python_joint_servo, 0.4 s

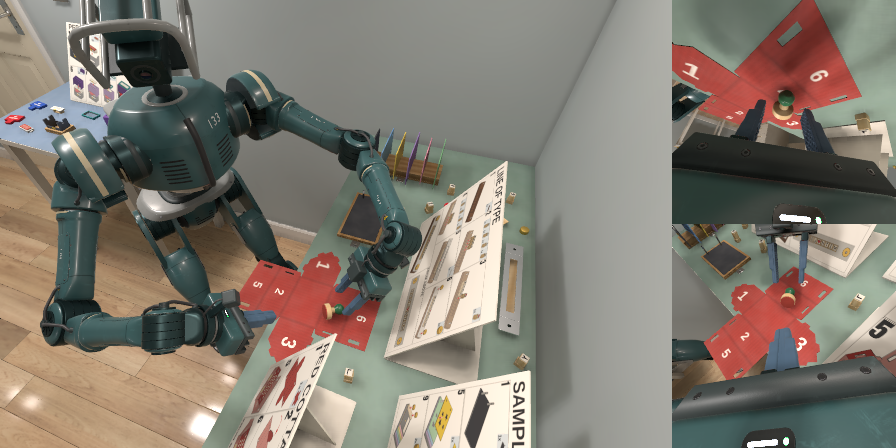R joints 49 33 -33 93 -89 81 -43, 517 -94 889, 10 78 -62, 99 -13 1, 0. L joints 82 19 -81 50 -66 87 94, 564 74 830, -25 -50 -83, 90 -44 0, 50. Torso joints 272. Base. Camera 882 -231 1551, -51 45 -73, 67 75 -1
right.servo_j([0.856, 0.583, -0.571, 1.631, -1.554, 1.407, -0.749])
right.gripper.move(0.000)
left.servo_j([1.428, 0.339, -1.417, 0.881, -1.150, 1.526, 1.633])
left.gripper.move(0.050)
torso.move(0.272)
base.move(0.000, 0.000, 0.000)

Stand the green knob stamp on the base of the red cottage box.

left.servo_j([1.397, 0.327, -1.428, 0.884, -1.167, 1.484, 1.626])
left.gripper.move(0.043)
